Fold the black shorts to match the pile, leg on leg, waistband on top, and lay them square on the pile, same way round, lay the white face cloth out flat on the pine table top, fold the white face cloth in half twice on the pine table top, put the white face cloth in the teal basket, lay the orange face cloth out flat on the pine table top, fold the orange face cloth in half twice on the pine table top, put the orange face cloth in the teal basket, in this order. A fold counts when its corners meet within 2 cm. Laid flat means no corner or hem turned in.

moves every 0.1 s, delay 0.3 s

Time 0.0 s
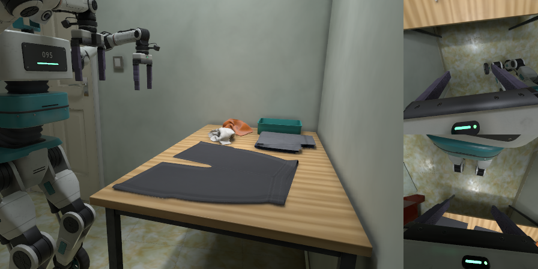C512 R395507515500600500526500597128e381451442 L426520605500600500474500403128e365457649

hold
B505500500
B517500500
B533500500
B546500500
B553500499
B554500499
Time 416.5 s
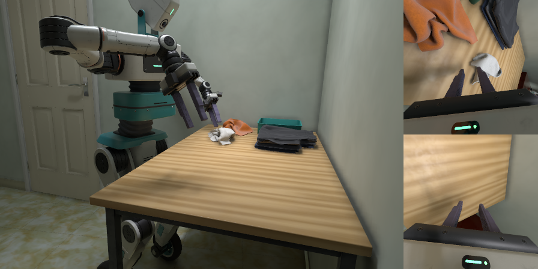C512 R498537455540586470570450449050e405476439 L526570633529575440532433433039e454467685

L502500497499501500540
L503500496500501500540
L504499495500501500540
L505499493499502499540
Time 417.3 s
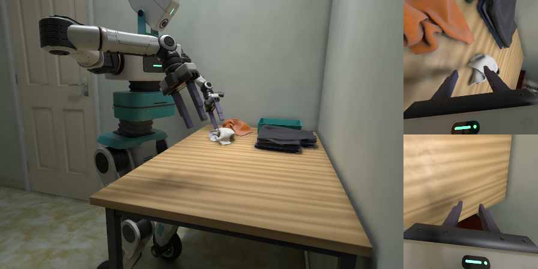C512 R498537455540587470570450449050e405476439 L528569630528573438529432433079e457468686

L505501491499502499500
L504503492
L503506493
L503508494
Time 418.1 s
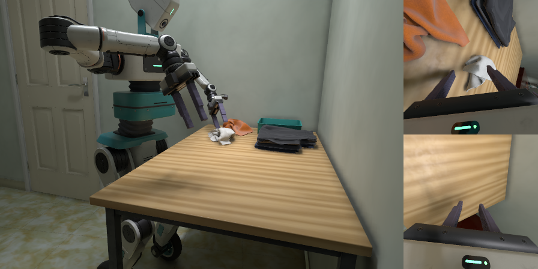C512 R498537455540587470570450449050e405476439 L532572623525572436526431433098e465471688

L503500491
L504500491
L504500491
L503500492
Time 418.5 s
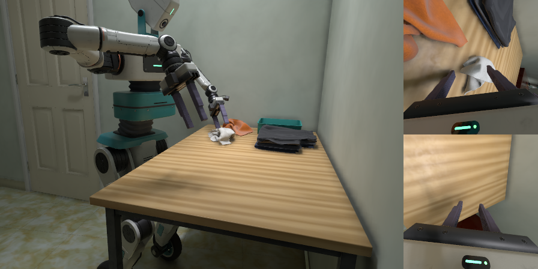C512 R498537455540587470570450449050e405476439 L534573619525572436526431433098e469472689

L503500493
L503500495
L501500496
L500500498
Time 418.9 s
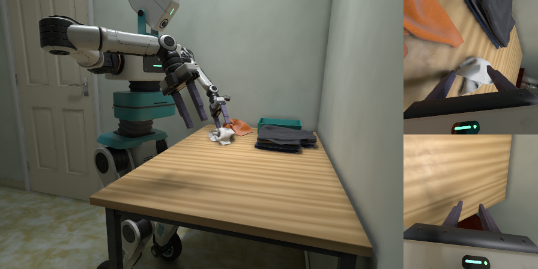C512 R498537455540587470570450449050e405476439 L535573616525572436526431433098e473472689

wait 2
L500499500
L501498499500500500492
L501496500
L500493501500500500482
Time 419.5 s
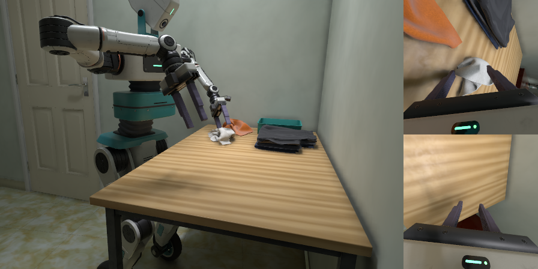C512 R498537455540587470570450449050e405476439 L536573614525572436526431433098e475472689

L500492505
L499494507499500500470
L500494508
L499494507500500500488
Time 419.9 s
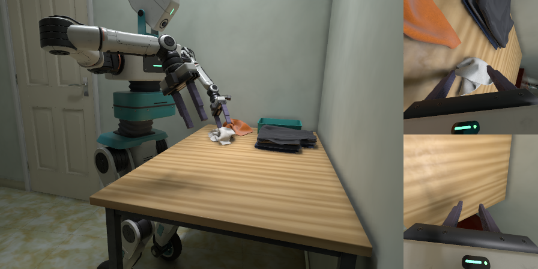C512 R498537455540587470570450449050e405476439 L536571614525572436526431433098e474470688

L498494506
L498495504500500500488
L498495502
L498496501
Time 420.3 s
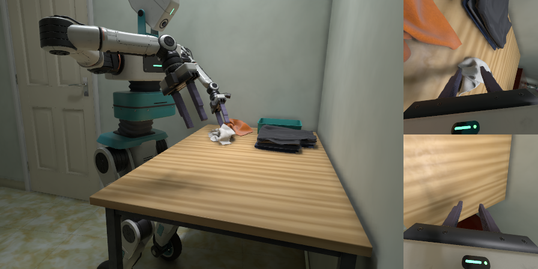C512 R498537455540587470570450449050e405476439 L536569618526572435526431433056e470469688

hold
L500499500
L500499500500500500488
hold
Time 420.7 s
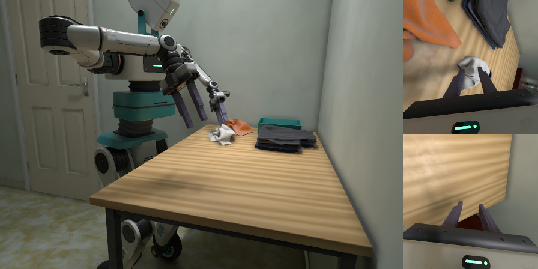C512 R498537455540587470570450449050e405476439 L535567619526572435526431433044e467468688

L500501500500500500488
L500503501
L499505501500500500490
L499505502
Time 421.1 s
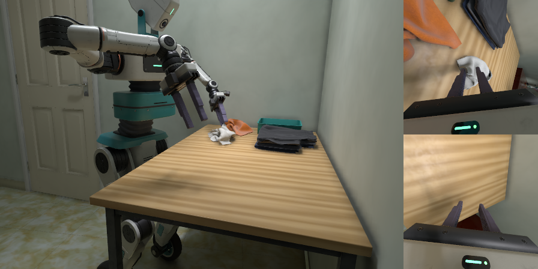C512 R498537455540587470570450449050e405476439 L534566619525572435526431433032e467468687

L498505503500500500495
L498505504500500500495
L499504504
L499503504
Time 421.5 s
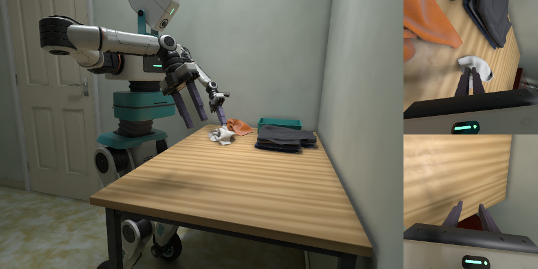C512 R498537455540587470570450449050e405476439 L534568619526572435526431433010e467469688

L499503503e502499500
hold
hold
hold
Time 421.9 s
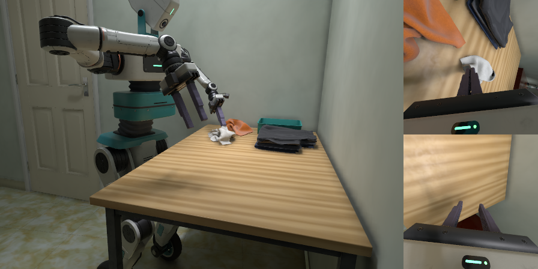C512 R498537455540587470570450449050e405476439 L534570621526572435526430433003e466471688

L502496498500501500500
L505491496501501500500
L508485493501501501500
L511479489501502501500
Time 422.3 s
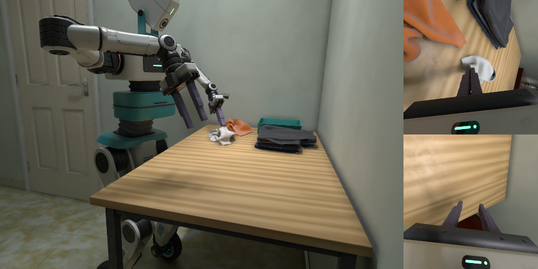C512 R498537455540587470570450449050e405476439 L533570621526572435527430433003e467470688

L514474486502502500500
L515472483502502500500
R499500499501502497500 L515471480502502501500
R499500499503503495500 L515471478501503501500
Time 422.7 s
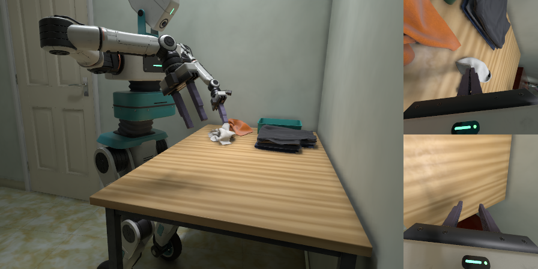C512 R498537455540586470570450449050e405476439 L537564618523573436526432432003e470465687

R498500498503503494500 L514472478501503500500e513494496
R497499497503503494500 L514473477501503500500e513496497
R496499497503503494500 L514473475501503500500
R496500497503503494500 L513474475501503500500
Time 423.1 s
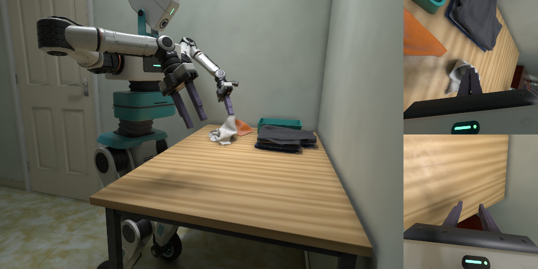C512 R498537455543585471566448446050e403477439 L543551610520576438524435428003e478456684

R496500497503504493500 L511474474501503500500
R496500498503504493500 L509473473501503500500
R497500499503503494500 L508473473501502500500
R498500500504503494500 L506473473
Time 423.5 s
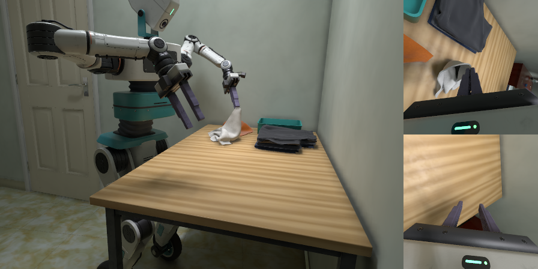C512 R497536453549582472559445441050e396479439 L549540599517578439521437425003e485453682

R498500502506503493500 L504472472
R498500505507502493500 L502472472498499499500
R499500507508502494500 L501472471497499499500
R500500508508502494500 L501472471e511489489
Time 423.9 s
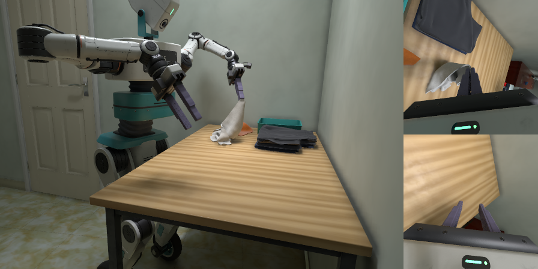C512 R495536453556579473550442435050e390482439 L552528588515579441519439423003e492449678

R500500509507502493500 L501473471498499500500e512489488
R500500510507502493500 L499474470498498499500e513495491
R500500512507501494500 L499474470497498499500e512494490
R501500512507501494500 L499474470e511488486
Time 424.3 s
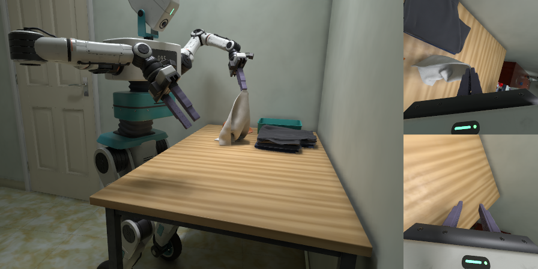C512 R495536456563575480542446427050e383484441 L553516575516578439520437425003e497445674

R501500512508502493500 L498475469498499500500e513489485
R500500511508502493500 L497476469498499499500e512490485
R500500510508502494500 L497477468497499499500e512490484
R500500510508502494500 L496478467497498499500e513491482
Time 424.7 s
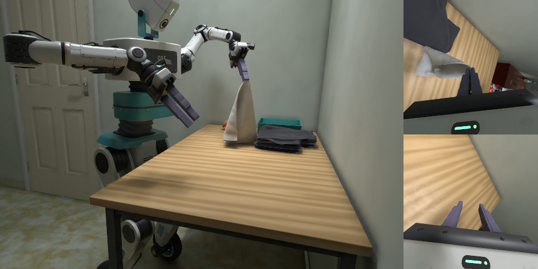C512 R495536460569570485535450421050e379486442 L552504562518576438521436427003e502440668

R501500509510501494500 L496479467497497499500e513491481
R500501509513500495500 L495480466497497499500e511490480
R500500508514500496500 L494481466497497499500e510489478
R500500508513500496500 L495481466496497499500e509489476
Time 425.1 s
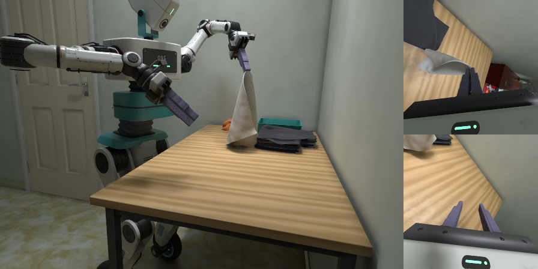C512 R495536465576565491527456414050e375487443 L551494548520575437522434429003e508435659

R500500508513499496500 L495482465496497499500e508489475
R500500508513499496500 L494483465497497499500e507490473
R501500508513500495500 L493484464497497499500e507491472
R501500508512500495500 L493485465497497499500e507492472
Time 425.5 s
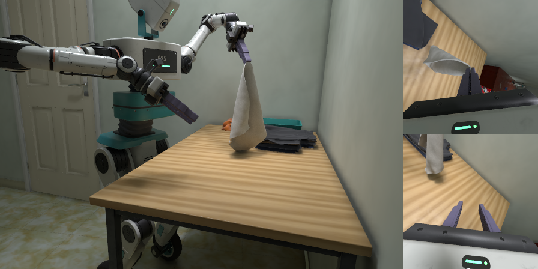C512 R496536469580560503524472407050e370488445 L548486533525572435525431432003e512430649

R500500506511500496500 L494488469497497499500e506493474
R500500505510500497500 L494490473497497499500e507497478
R500500504507500498500 L495493480e510502484
R500500503504500499500 L497495487498499499500e511505490
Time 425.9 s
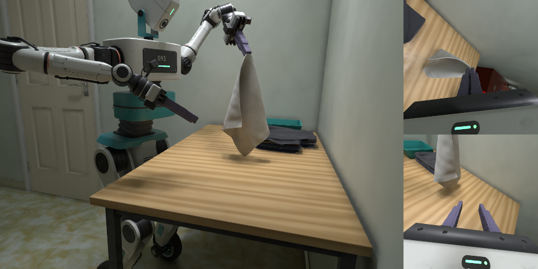C512 R496536472584552514523489403050e367489447 L545479518529569434528428436003e515425636

R500500502502500499500 L499497494
hold
hold
L500500500
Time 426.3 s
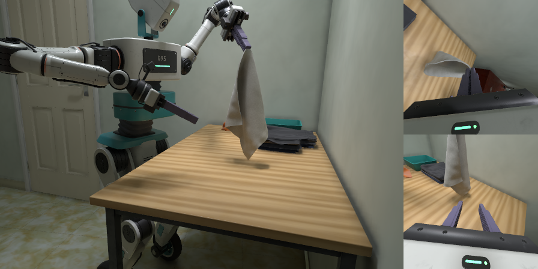C512 R496536474586547520523499403050e366489447 L543476508532567433529426439003e518425628

hold
hold
hold
hold
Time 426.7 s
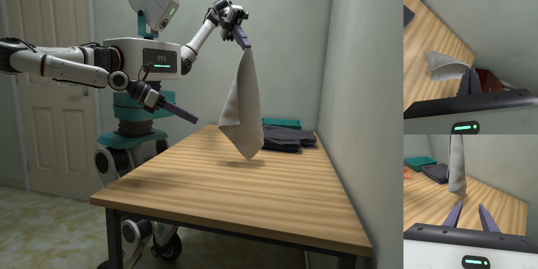C512 R496536474586547520523500403050e365489448 L543475508532567433529426440003e519425628

hold
hold
hold
hold
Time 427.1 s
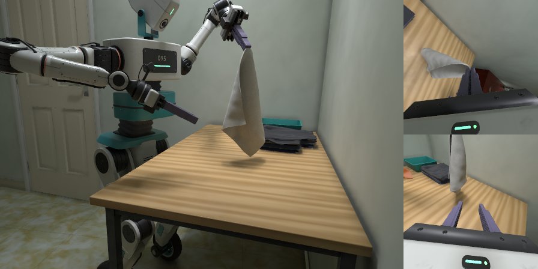C512 R496536474586547520523500403050e365489448 L543475508532567433529426440003e519425628

hold
hold
hold
hold
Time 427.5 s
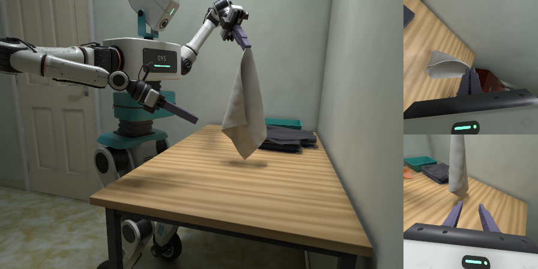C512 R496536474586547520523500403050e365489448 L543475508532567433528426440003e519425628

hold
hold
hold
hold
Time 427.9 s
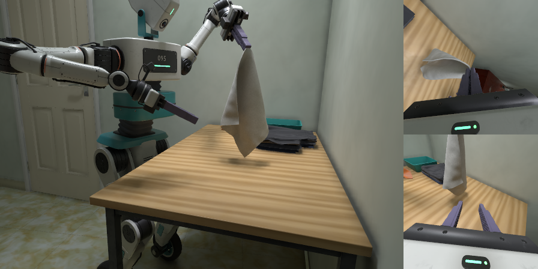C512 R496536474586547520523500403050e365489448 L543475508532567433528426440003e519425628

hold
hold
hold
hold
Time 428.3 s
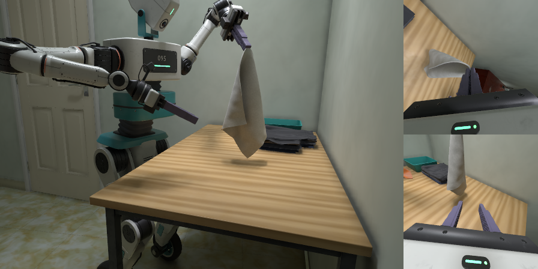C512 R496536474586547520523500403050e365489448 L543475508532567433528426440003e519425628

hold
hold
hold
hold
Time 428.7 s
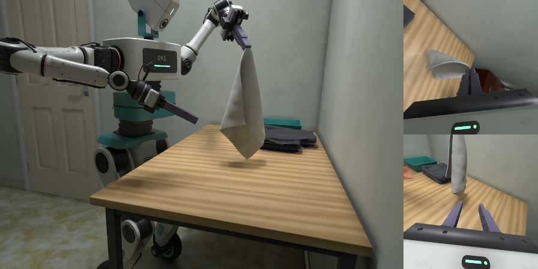C512 R496536474586547520523500403050e365489448 L543475508532567433528426440003e519425628

hold
hold
hold
hold
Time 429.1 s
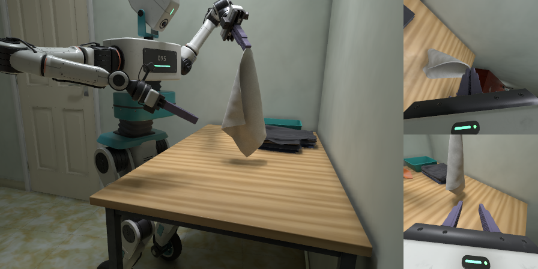C512 R496536474586547520523500403050e365489448 L543475508532567433528426440003e519425628

hold
hold
hold
hold
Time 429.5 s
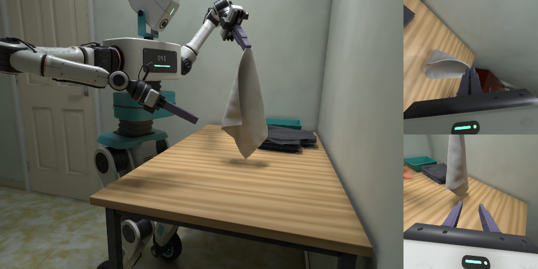C512 R496536474586547520523500403050e365489448 L543475508532567433528426440003e519425628

hold
hold
hold
hold
